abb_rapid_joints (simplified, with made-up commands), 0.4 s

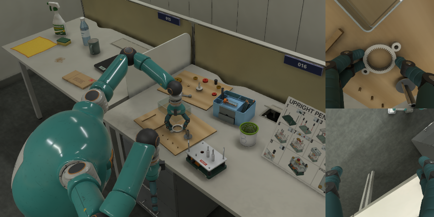R joints 134 100 -65 132 125 -102 -23, 343 -265 225, 0 0 -100, 0 100 0, 126, tips 0 -75 146, 12 74 147, -12 74 147. L joints 125 92 -101 117 -83 72 37, 469 313 26, 1 0 -100, 98 -19 1, 52, tips 0 35 146, 12 -34 147, -12 -34 147. Torso joints 320. Base. Camera 389 -1113 1196, 1 81 -59, 100 -6 -7
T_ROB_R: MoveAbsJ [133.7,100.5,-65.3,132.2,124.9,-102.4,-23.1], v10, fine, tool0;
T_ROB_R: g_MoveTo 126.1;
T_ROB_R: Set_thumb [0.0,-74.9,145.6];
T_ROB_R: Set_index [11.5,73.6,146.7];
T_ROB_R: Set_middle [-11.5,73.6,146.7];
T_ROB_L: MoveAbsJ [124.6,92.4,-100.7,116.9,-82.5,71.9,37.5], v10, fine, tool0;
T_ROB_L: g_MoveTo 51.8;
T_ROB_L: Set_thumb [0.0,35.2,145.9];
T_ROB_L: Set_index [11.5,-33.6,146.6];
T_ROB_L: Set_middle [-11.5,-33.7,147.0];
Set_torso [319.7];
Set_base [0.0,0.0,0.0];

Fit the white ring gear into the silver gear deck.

T_ROB_L: MoveAbsJ [125.0,92.6,-100.3,116.9,-82.1,72.6,37.3], v20, fine, tool0;
T_ROB_L: g_MoveTo 35.1;
T_ROB_L: Set_thumb [0.0,24.3,143.4];
T_ROB_L: Set_index [11.5,-26.6,145.4];
T_ROB_L: Set_middle [-11.5,-25.6,144.9];
Set_base [0.1,-0.1,0.0];
